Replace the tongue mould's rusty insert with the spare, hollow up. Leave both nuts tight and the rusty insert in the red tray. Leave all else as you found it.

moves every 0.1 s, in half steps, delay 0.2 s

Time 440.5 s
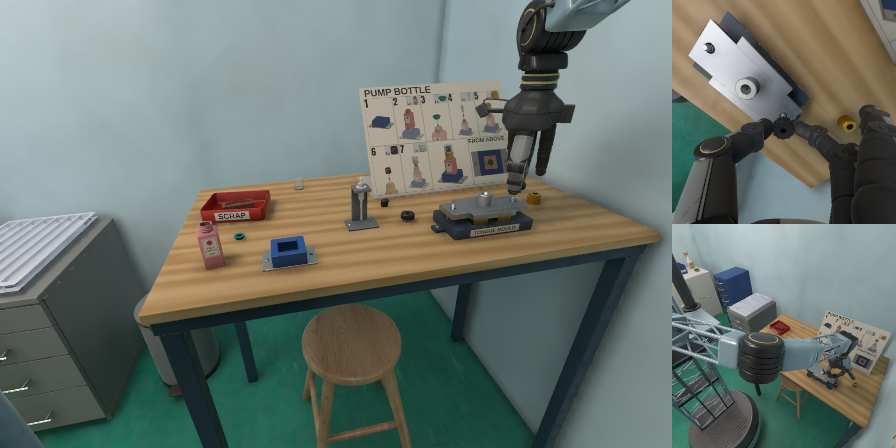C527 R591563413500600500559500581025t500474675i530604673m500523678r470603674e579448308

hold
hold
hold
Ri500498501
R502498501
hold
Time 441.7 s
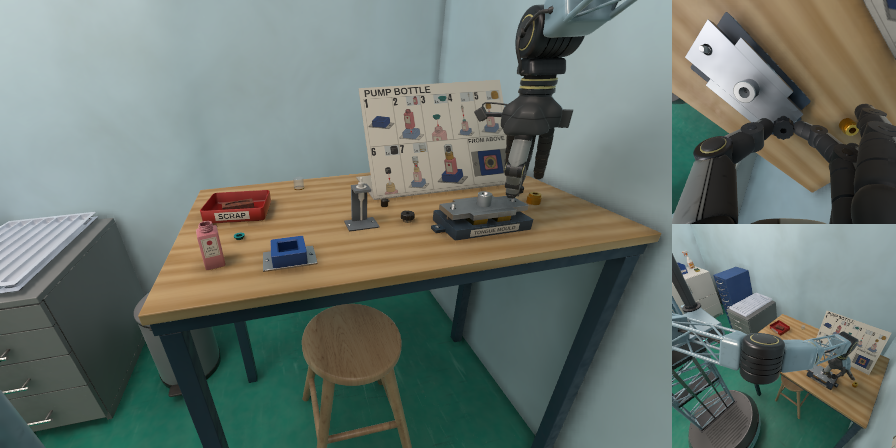C527 R591565413500600500559500581025t500474675i530600674m500523678r470603673e578448308

R500508500501528498500
R499504497500554500500
R499500497500568500500
R499500497500566500500
R499500497500540500500
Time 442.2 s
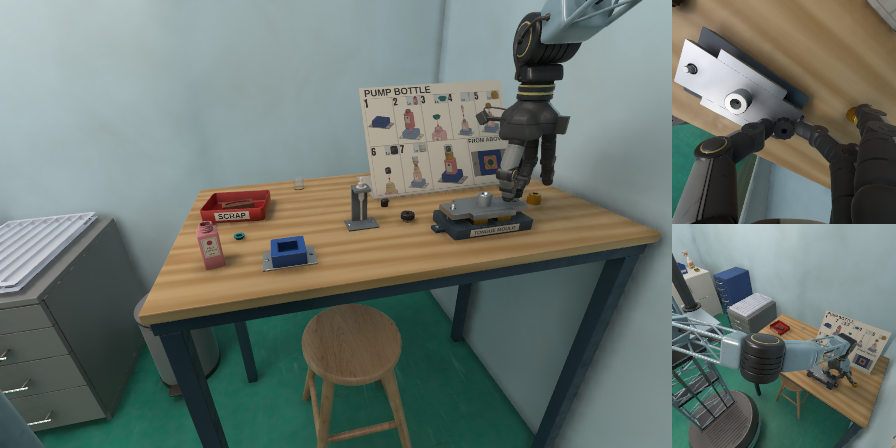C527 R591566413501600500583499556025t500475675i530600674m500523678r470603673e578448308

hold
hold
R500498500500500500500
hold
hold
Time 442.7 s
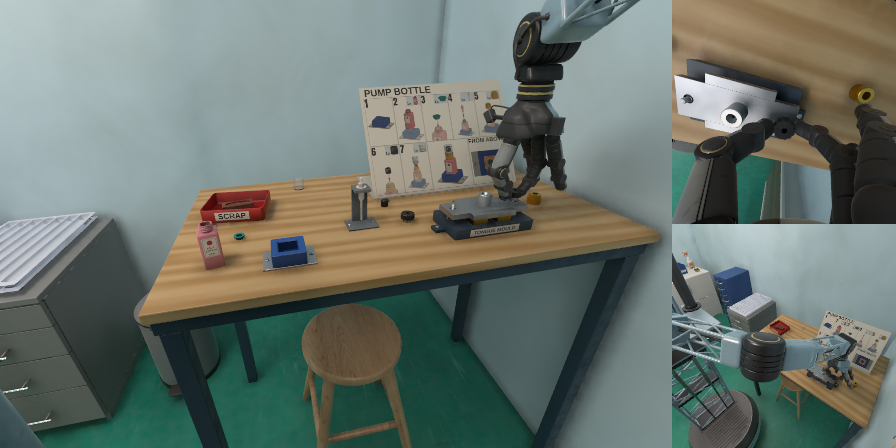C527 R591566413501600500592499540025t500475675i530600674m500523678r470603673e578447309

hold
R499500497500502500500t500506498i500499500m500487496
R499502497500504500500t500502499m500494498r500502499
Rt500499500i500501500m500500501r500501500
R499500502i500501500m500501500
R509500525499498502500t500499500
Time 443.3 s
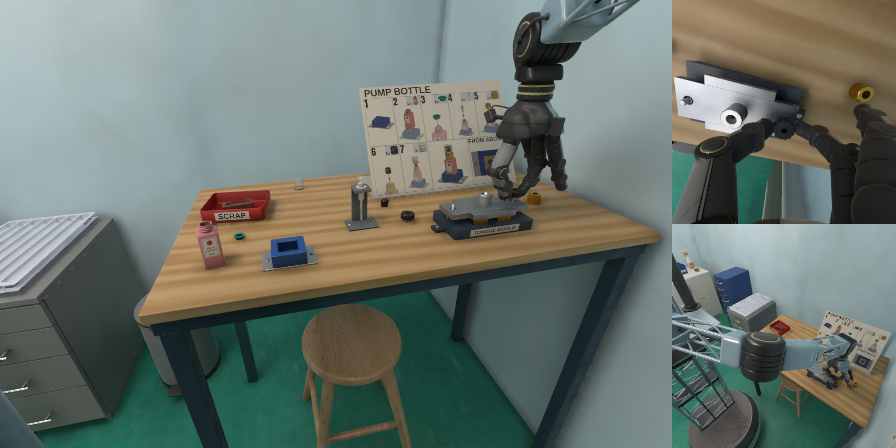C527 R591566413501600500592499539027t500474675i530600674m500524678r470604673e578447309

R523500549t500499500m500501499r500499501
R538498549500498500500t500500499i500503498m500503500r500502499
R552500531t500501499m500504500
R558498496t500502499r500502499
R552498470r500501499
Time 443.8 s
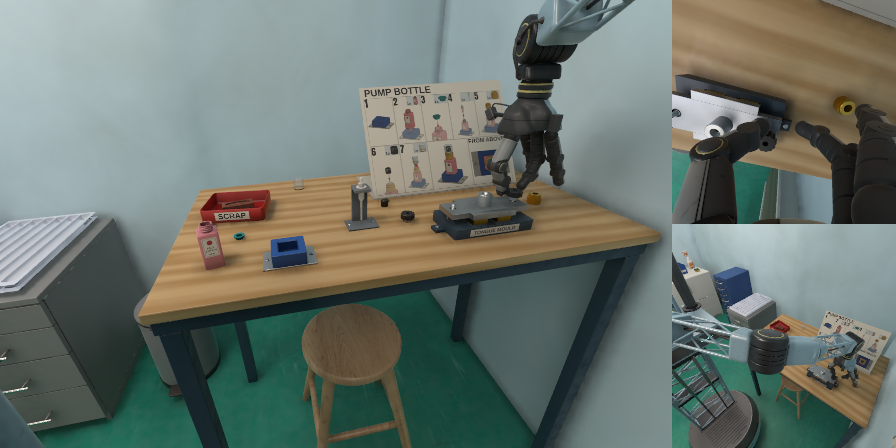C527 R598566422500600500592500540035t500469676i530602673m500527678r470605672e572454318

R534500445
R505500437t500498500
R472500447
R453500472t500498501i500508495r500508495
R448500504t500498501i500514490m500501500r500515490
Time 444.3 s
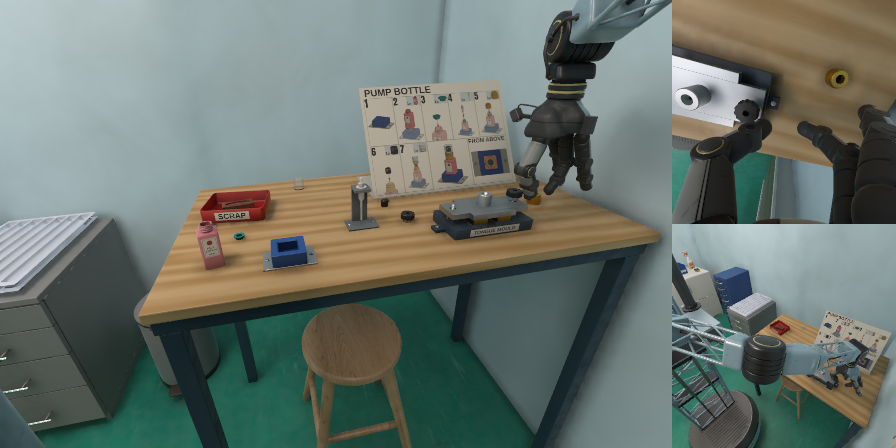C527 R603566410500600500592499540035t500471675i530603672m500529678r470601674e579450307

R456500533i500513491
R473498554r500511492
R495500563r500506495
R525500549t500505499
R547500528t500506499
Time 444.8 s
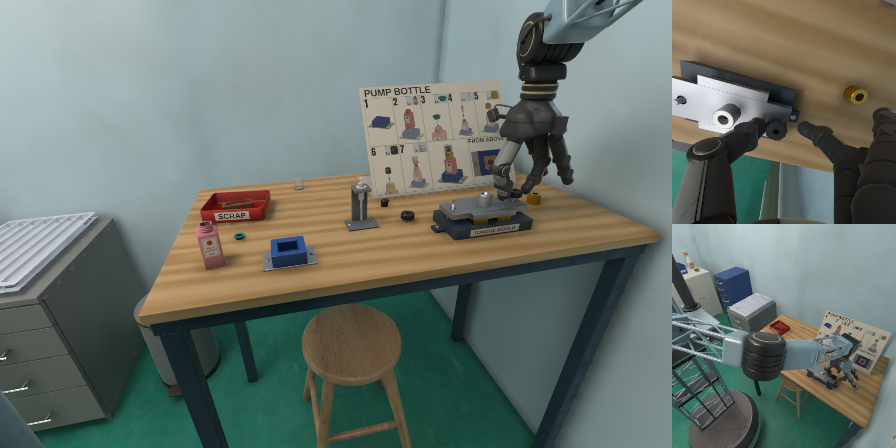C527 R593566418500600500591500540042t500464676i530617663m500529678r470617664e575451314

R557498498t500506499
R554500469r500504497
R535500443
R506500433
R474500448t500497501
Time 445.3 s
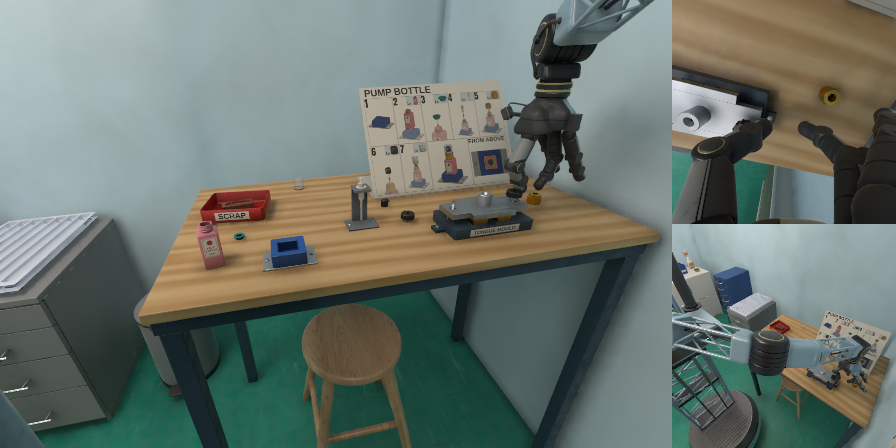C527 R605566417500600500592500540033t500473675i530617663m500529678r470617664e575453313

R453500472t500497501i500502498r500502498
R448500504t500497500i500505496r500504496
R456500533t500496500
R472498556t500497500
R495500563t500501500
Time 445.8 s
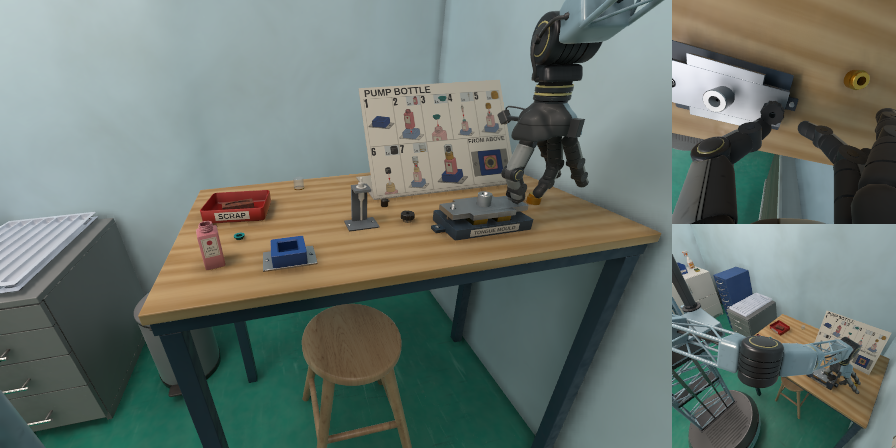C527 R595567411500600500592500540040t500466676i530621660m500529678r470618663e578449308

R525500549t500504500r500505496
R547500526t500505499
R555498497t500505499r500505496
R554500469t500507499
R537500442
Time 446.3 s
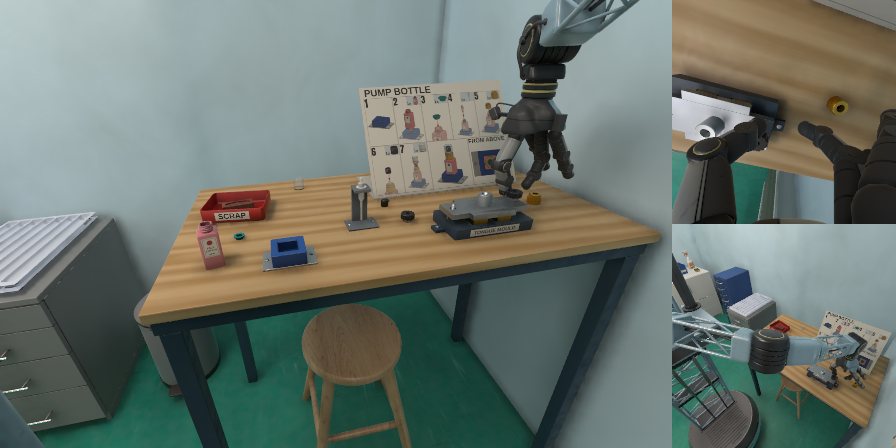C527 R600567422500600500592500540039t500467676i530622659m500529678r470621660e572455318

R510500430
R475500446t500497501
R453500472t500497500i500501499r500501499
R448500506t500497500r500502498
R456500533
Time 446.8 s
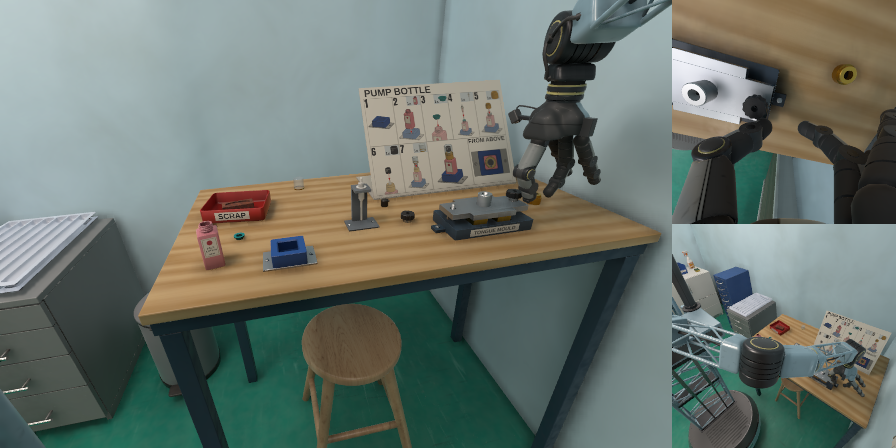C527 R600567409501600500592499540035t500471675i530623659m500529678r470622659e580449305

R472500556t500498500i500501499
R495500563t500502500r500503497
R525500549
R547498526t500506499
R555498497t500506499r500504496
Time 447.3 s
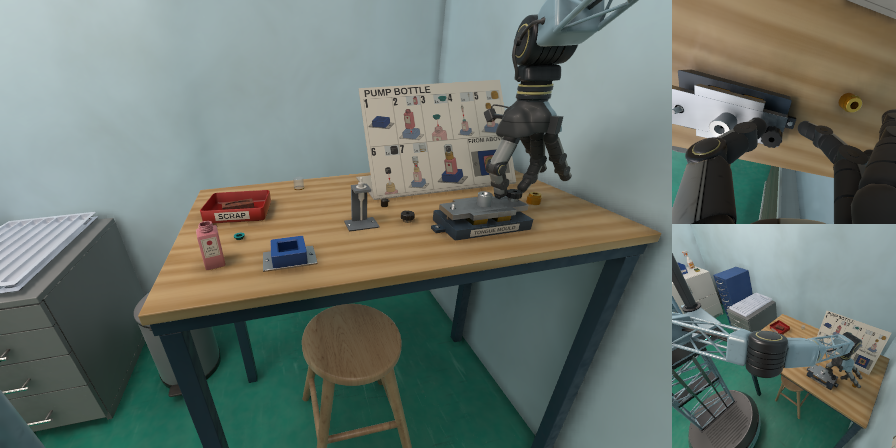C527 R595567421500600500591500540042t500464676i530624658m500529678r470621660e573453316

R554500469t500507499
R537500442
R506500433r500505496
R474500448t500498501
R452500469t500497501
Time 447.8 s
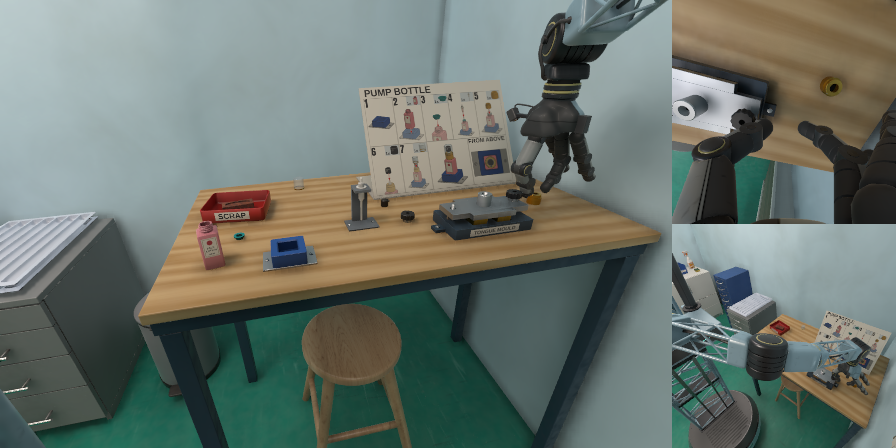C527 R605567413500600500592500540034t500472675i530624658m500529678r470621660e577453309

R441500501t500497500r500501499
R441500523t500496500
R460500522t500497500
hold
R501498498i500501499
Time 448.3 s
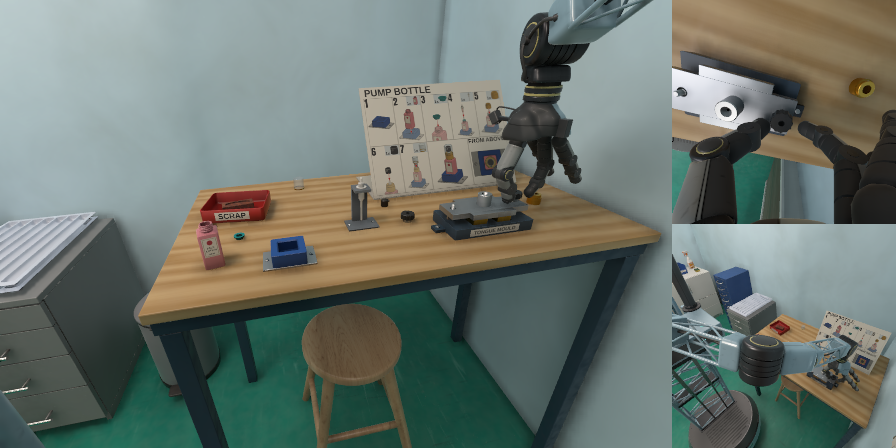C527 R591567412501600500592499540038t500468676i530624658m500529678r470625657e578449308

hold
R499500502t500501500
hold
R506498516
R515498543
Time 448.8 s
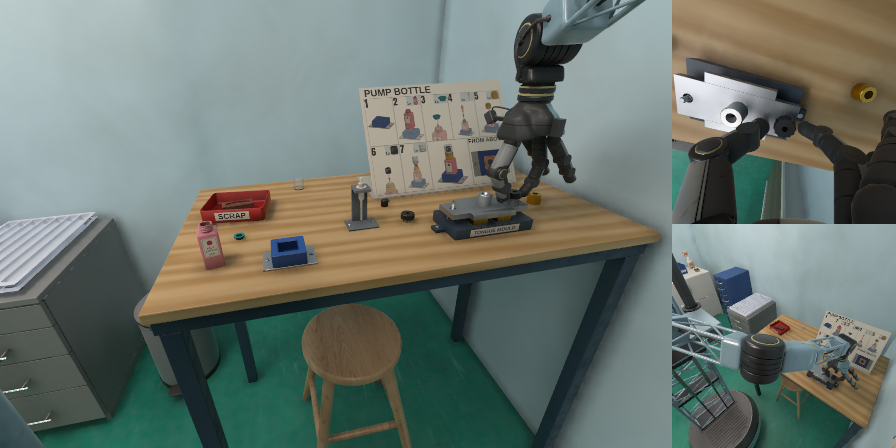C527 R591567413500600500592500540038t500468676i530625657m500529678r470625657e578449308

R526500552
R541500541t500502500
R554498512
R557500483t500503499
R545500454t500503499
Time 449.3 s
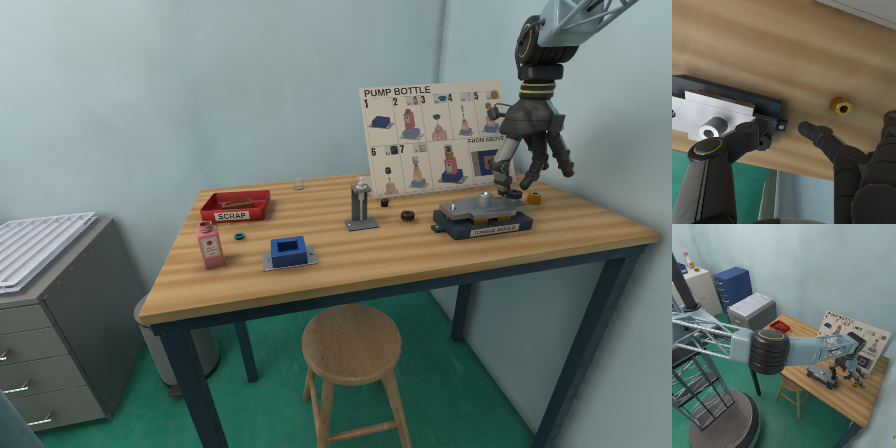C527 R599567422499600500592501540040t500466676i530625657m500529678r470625657e572455318

R522500433
R489500439
R459502457t500497501
R449502487
R451500518
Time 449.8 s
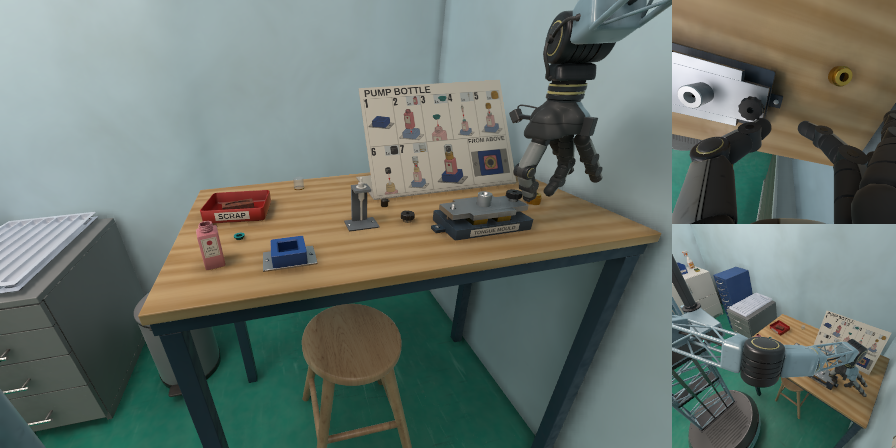C527 R601567410500600500592499540036t500470675i530625657m500529678r470625657e579451306

R462498545
R481500561t500500501
R511500557t500503499
R538500540t500505499
R557498513
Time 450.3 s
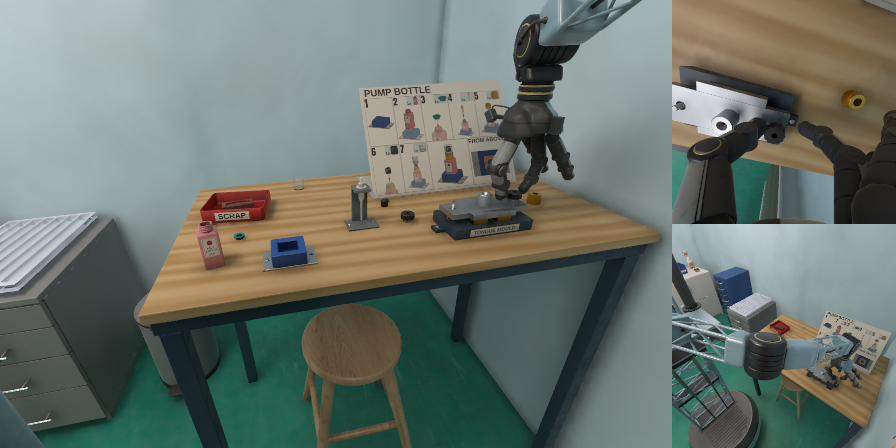C527 R594567420500600500591500540042t500465677i530625657m500529678r470625657e574453315

R568500487t500506498
R558500459
R528498429t500503499
R482496429t500500501e544458432
R444498448t500499501e532456444
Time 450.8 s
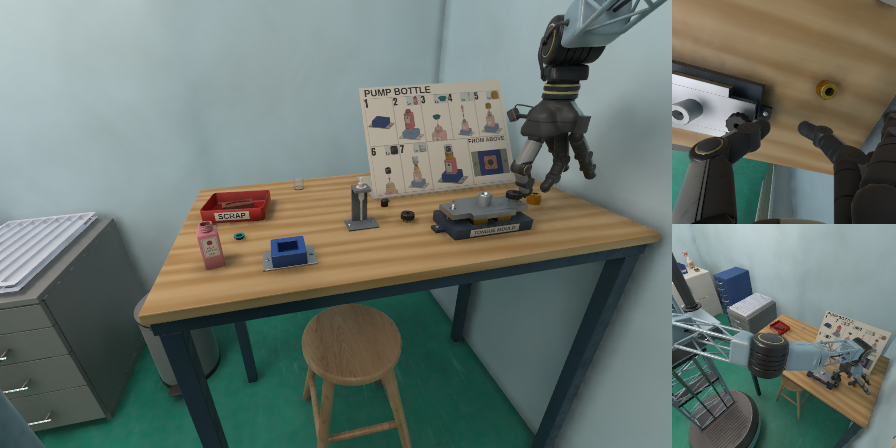C527 R607567414500600500592500540036t500470675i530625657m500530678r470625657e576454311

R429500483
R434502522t500499500
R457500536
R478500521
hold
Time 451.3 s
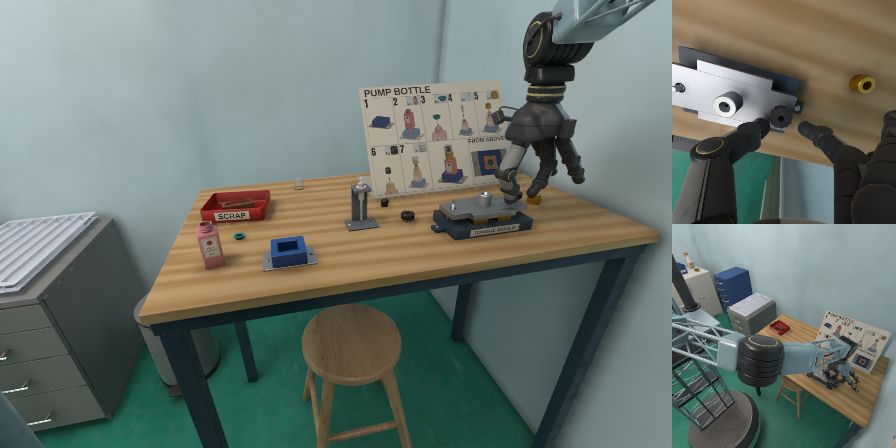C527 R592567412501600500592499540037t500469676i530625657m500530678r470625657e578448308

hold
hold
R500502500500502500500t500503500m500497500
R501500498500504500500t500505500m500493500
Rm500490500
